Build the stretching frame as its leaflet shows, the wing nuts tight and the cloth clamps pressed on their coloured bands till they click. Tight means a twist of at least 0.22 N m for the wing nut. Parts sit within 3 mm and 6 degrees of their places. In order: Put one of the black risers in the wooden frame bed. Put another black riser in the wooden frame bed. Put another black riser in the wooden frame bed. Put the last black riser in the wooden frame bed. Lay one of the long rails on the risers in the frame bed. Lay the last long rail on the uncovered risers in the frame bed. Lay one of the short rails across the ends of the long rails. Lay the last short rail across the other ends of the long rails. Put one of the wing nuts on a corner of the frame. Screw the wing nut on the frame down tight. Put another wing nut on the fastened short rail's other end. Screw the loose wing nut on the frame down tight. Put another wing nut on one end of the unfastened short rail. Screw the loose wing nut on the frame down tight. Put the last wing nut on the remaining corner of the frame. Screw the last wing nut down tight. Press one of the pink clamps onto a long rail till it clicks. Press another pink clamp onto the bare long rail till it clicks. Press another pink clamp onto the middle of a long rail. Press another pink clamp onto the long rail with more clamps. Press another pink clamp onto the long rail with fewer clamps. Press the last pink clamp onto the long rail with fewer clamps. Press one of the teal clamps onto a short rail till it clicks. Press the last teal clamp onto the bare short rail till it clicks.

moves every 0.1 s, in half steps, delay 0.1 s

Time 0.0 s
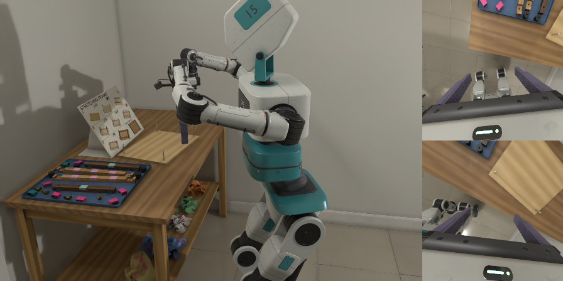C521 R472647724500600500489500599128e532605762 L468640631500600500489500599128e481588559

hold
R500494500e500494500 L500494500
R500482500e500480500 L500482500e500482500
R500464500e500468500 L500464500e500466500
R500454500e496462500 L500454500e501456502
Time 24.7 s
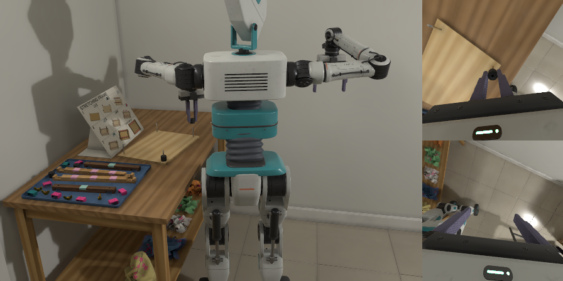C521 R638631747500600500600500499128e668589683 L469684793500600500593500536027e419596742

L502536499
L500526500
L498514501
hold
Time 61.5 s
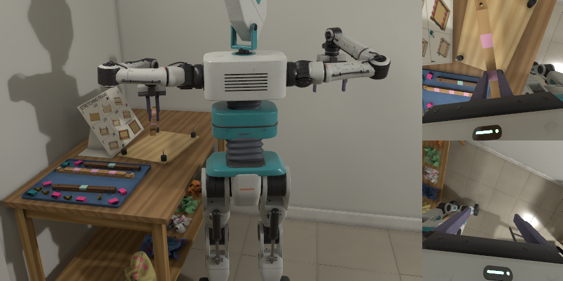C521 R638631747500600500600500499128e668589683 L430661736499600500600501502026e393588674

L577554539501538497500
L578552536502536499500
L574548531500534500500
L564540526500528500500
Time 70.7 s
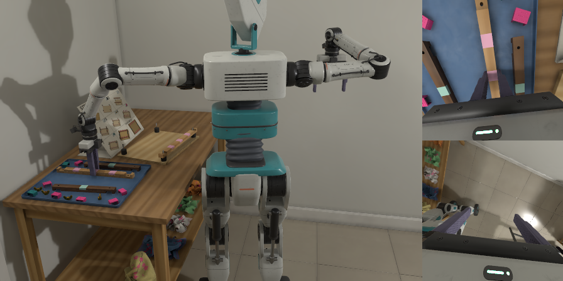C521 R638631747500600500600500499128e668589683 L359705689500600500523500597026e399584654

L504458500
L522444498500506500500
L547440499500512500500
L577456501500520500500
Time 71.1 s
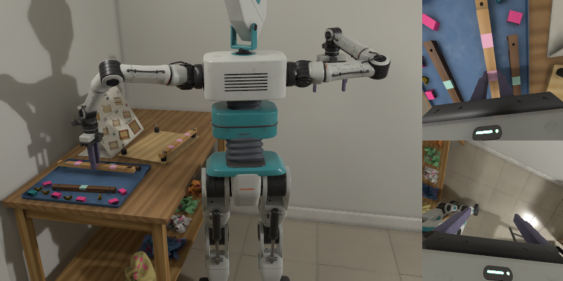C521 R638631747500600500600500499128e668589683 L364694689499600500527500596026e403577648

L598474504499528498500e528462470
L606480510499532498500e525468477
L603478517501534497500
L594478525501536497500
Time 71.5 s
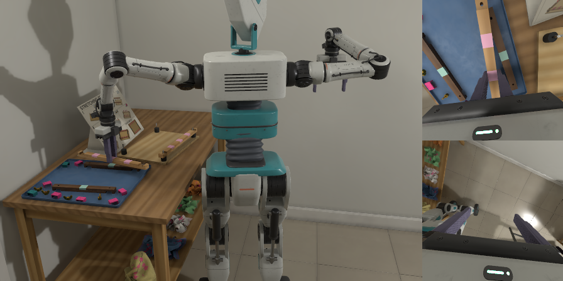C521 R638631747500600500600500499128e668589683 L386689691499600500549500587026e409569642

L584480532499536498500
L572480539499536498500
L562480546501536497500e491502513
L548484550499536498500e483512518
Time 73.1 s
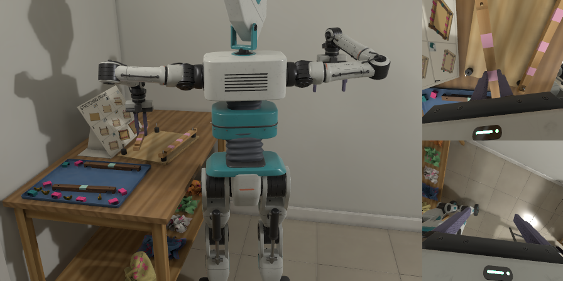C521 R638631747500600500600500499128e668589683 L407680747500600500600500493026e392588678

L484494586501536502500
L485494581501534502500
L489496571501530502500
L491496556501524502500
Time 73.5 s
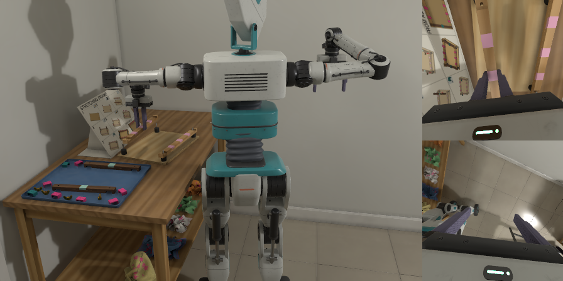C521 R638631747500600500600500499128e668589683 L404679765500600499595500468026e393597692

L493496540503518501500
L497498521
hold
hold
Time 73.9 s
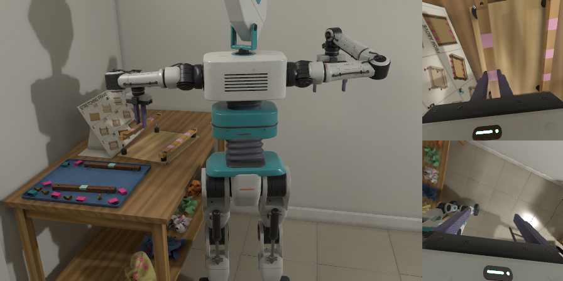C521 R638631747500600500600500499128e668589683 L403679771500600501592500460026e393599697

L500498500500500500500
hold
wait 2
L493508514e502502515
L486518530e507510529
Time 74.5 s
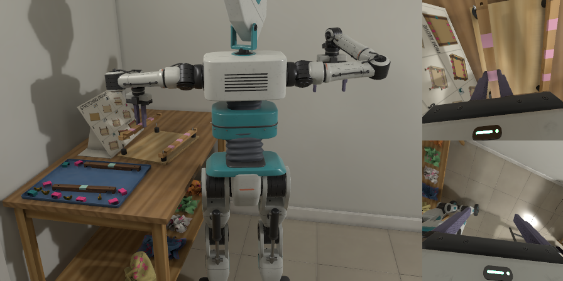C521 R638631747500600500600500499128e668589683 L403679771500600500592500460026e394600698

L485528536e509516537
L485534533
L490534521501502502500
L497534507
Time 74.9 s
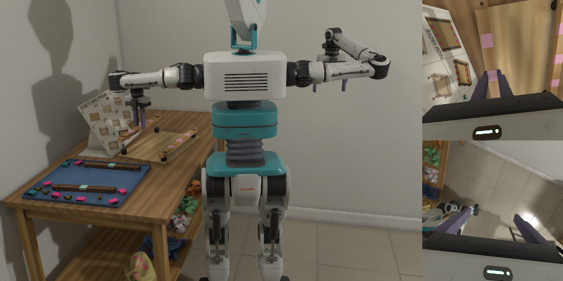C521 R638631747500600500600500499128e668589683 L400685778500600500592500460026e396603705

L500528500
L500520500
L499512498
hold
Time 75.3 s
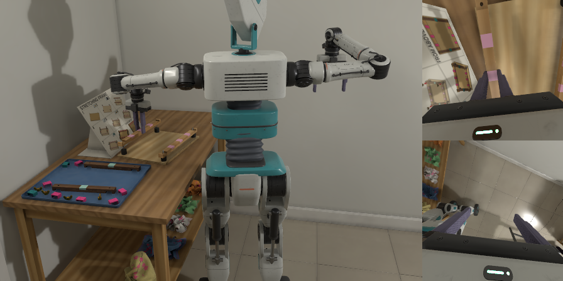C521 R638631747500600500600500499128e668589683 L400691778500600500592500460026e396605705

hold
L500498500
L500500500
L500512500
L500524500
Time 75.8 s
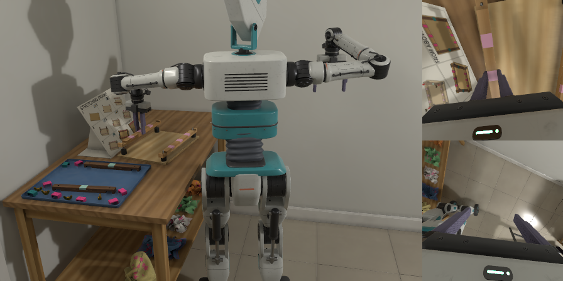C521 R638631747500600500600500499128e668589683 L400692778500600500592501460026e396605706

L500526500
L500526500
L499518498
L499520498
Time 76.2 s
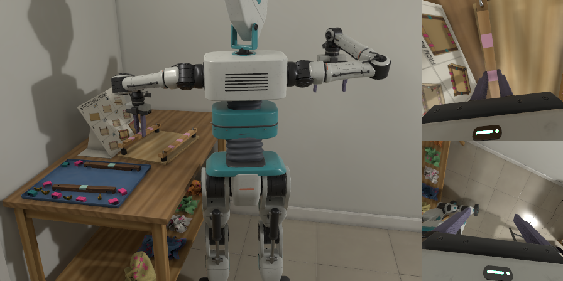C521 R638631747500600500600500499128e668588683 L400695779499600500591501460026e397606707

hold
hold
L499504498
L499484498
L501458497
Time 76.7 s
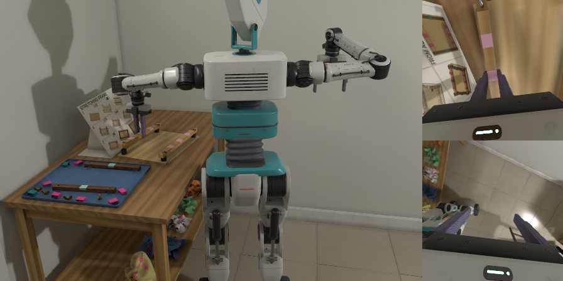C521 R638631747500600500600500499128e668589683 L400694779500600500592500460026e396606706

L503434493500500500500
L508438479
L513452465
L515466464
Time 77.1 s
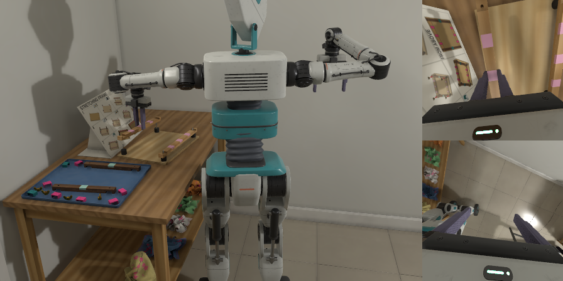C521 R638631747500600500600500499128e668589683 L401682774499600501592501460026e394601700

L515478471
L509490485
hold
hold
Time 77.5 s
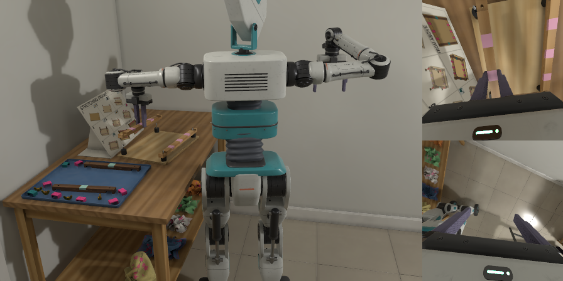C521 R638631747500600500600500499128e668589683 L403679770500600500592500460026e393599697

L500500500
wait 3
L500500500503500498500
L501498502505500497500
L501498502506500498500
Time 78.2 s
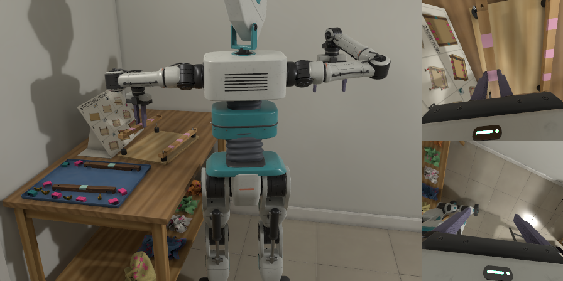C521 R638631747500600500600500499128e668589683 L403679770501600502592500460026e393598696

L501498502506500498500
L500500500
hold
hold
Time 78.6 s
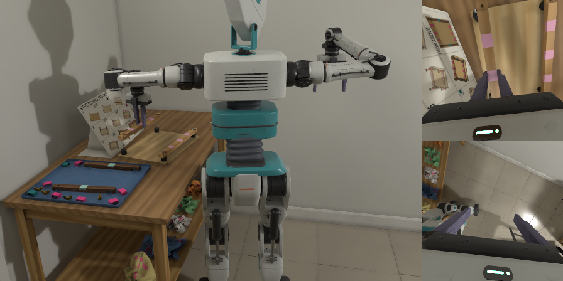C521 R638631747500600500600500499128e668589683 L403679771502600505591501460026e393598694

hold
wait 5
L493508514
L488518529500498500500
L485528536
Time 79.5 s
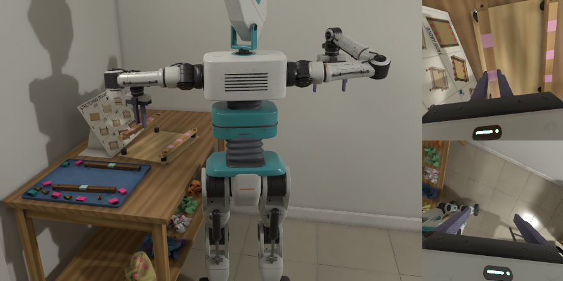C521 R638631747500600500600500499128e668589683 L402680773502600505592500460026e393599697

L485534533
L490534521
L495532508
L497528499
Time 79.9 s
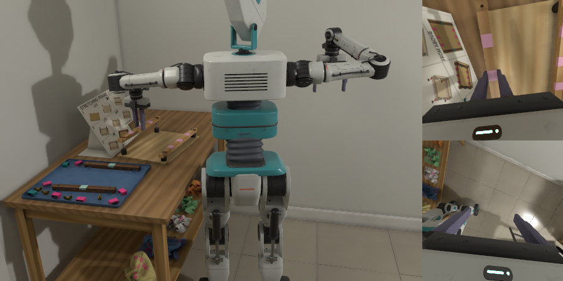C521 R638631747500600500600500499128e668589683 L400687779502600504592500460026e395603702

L501522497
hold
L500502500
hold
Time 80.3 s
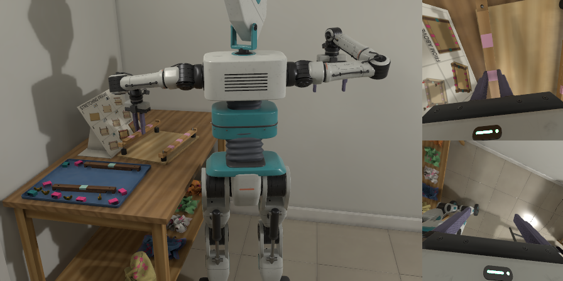C521 R638631747500600500600500499128e668589683 L400691778502600505592500460026e395604703

hold
L501512502
L501524502
L500528500
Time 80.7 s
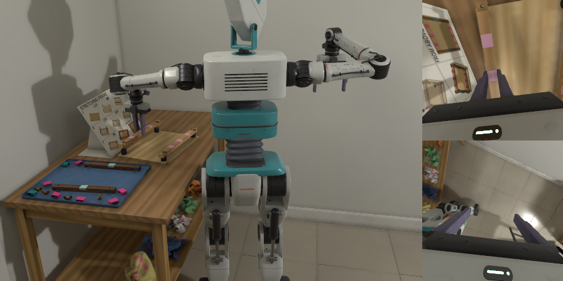C521 R638631747500600500600500499128e668589683 L400694779502600505592500460026e396605703

L499522498
L499514498
L500504500
L500500500500500500500
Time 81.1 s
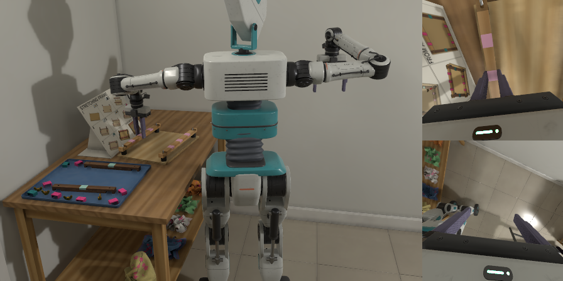C521 R638631747500600500600500499128e668589683 L400697778502600505592500460026e396606704

hold
L500502500500500500516
hold
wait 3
L500500500
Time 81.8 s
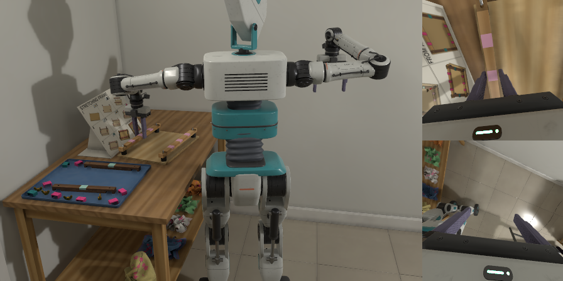C521 R638631747500600500600500499128e668589683 L400697778502600505592500460042e396606704

L500496500
L499478498497500502500
L500456496494502502500
L495442484494508502500
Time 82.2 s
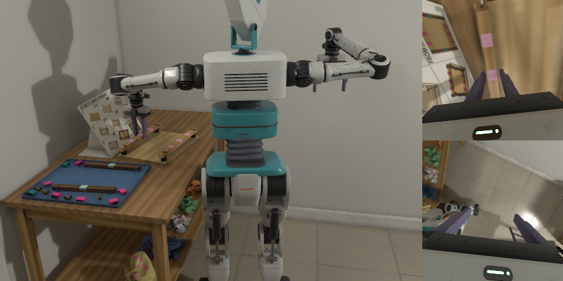C521 R638631747500600500600500499128e668589683 L400694778501600504592500460042e396605704

L488442467495516503500
L484464449497526502500
L481488436498534501500
L477500431497538499500
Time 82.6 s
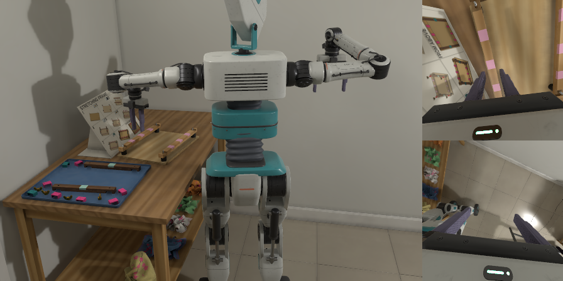C521 R638631747500600500600500499128e668589683 L397684770500600501585501447042e393599695

L477500431499538498500
L479500430500536500500
L478500429500536500500
L476500430499538498500e502466447
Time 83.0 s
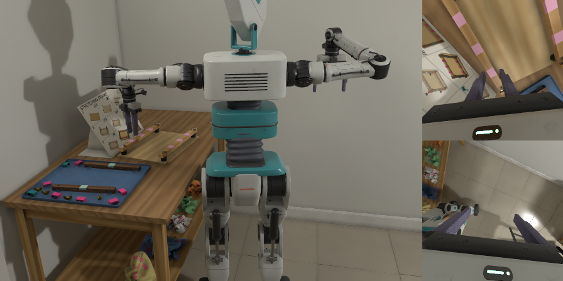C521 R638631747500600500600500499128e668589683 L392684754499600501566501425042e392590682

L477500431499538498500
L479500433500538500500
L479502430498536501500
L477500431498536501500
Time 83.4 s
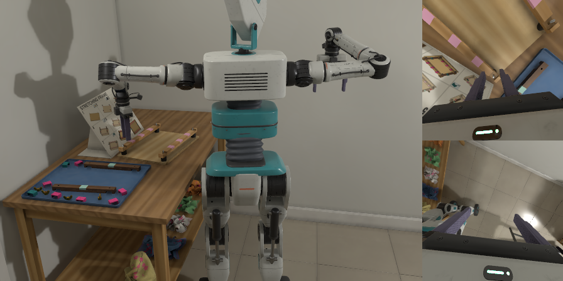C521 R638631747500600500600500499128e668588683 L387684739500600501542501409042e394582671

L477500431500538500500
L477504431500538500500
L476512430500538500500
L476524430499538498500
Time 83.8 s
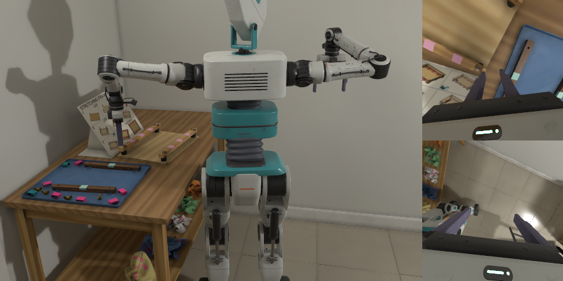C521 R638631747500600500600500499128e668588683 L382685724499600501515501401042e397576662

L477534431497536499500e510494475
L480536435498534501500e508500479
L481536441500532500500
L485536458500524500500
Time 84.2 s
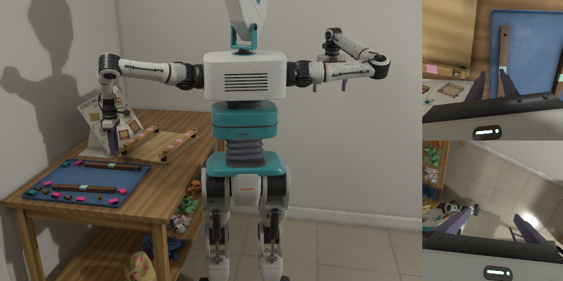C521 R638631747500600500600500499128e668588683 L378692710500600500488500401042e399575657

L490536473500516500500
L496522486
hold
hold
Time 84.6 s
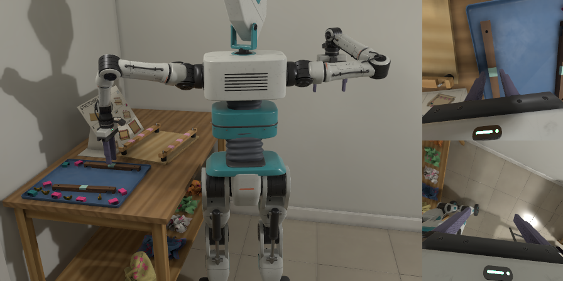C521 R638631747500600500600500499128e668588683 L376698704500600500478500402042e398576658

hold
hold
L492516503
L485530507
L489536505
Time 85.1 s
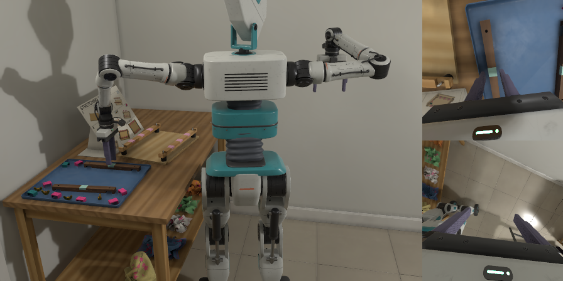C521 R638631747500600500600500499128e668588683 L375700705500600500479500402042e397578660

L497530502
L500516500
hold
hold
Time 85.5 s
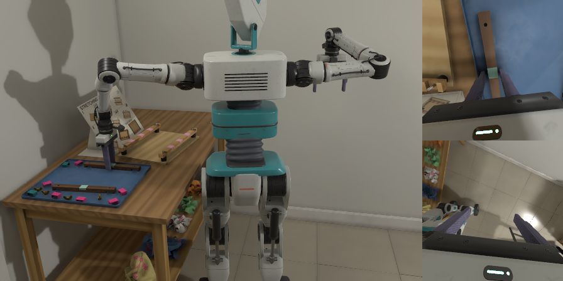C521 R638631747500600500600500499128e668588683 L374705705500600500479500402042e396580662

L500478500
L500458500
L500454500
L500462500500502500500
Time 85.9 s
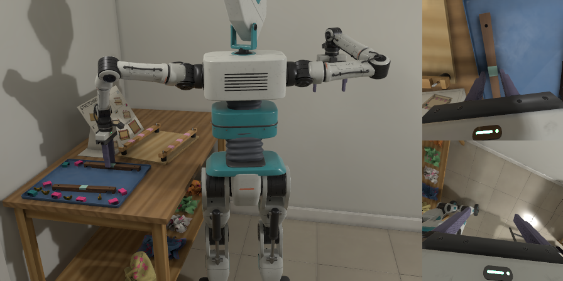C521 R638631747500600500600500499128e668588683 L374700705500600500479500402042e398577659

L500478500
hold
hold
hold
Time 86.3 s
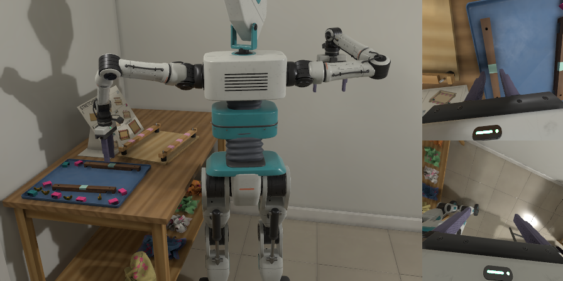C521 R638631747500600500600500499128e668588683 L374696705500600500478500402042e399576657

hold
hold
L500500500
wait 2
L508486497
L517470496
L526454493
L535444492
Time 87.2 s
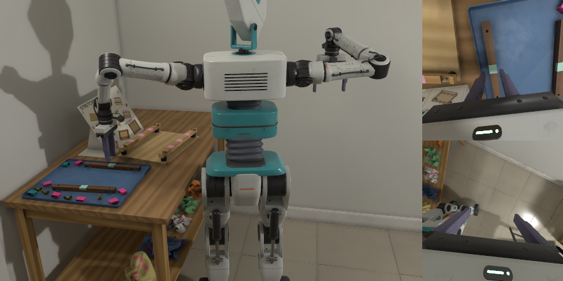C521 R638631747500600500600500499128e668588683 L376691705500600500478500402042e401572654

L537440491
L537444491e530474465
L531456492
L521468496
